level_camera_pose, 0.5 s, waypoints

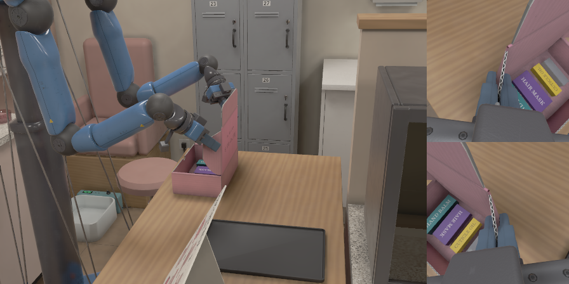R -17 547 1319, 63 68 38, 50 2 -87, 7. L 48 548 1574, 37 68 -63, -86 -1 -52, 7. Base. Camera 730, -1 38 93, 100 3 0
R496637580563568538550502413007 L512637644537568437414499448007 B500500500

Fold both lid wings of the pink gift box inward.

R495637582572568512515501401004 L510637642557569455439499421007
